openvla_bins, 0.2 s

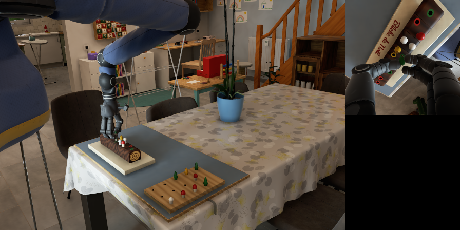R -268 98 1413, 5 94 34, -31 34 -89, 3, tips 0 -15 158, 15 13 160, -15 9 159. Camera 670, -4 -94 -34

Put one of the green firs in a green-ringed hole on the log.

127 130 130 128 128 128 0 128 128 128 128 128 128 128 128 128
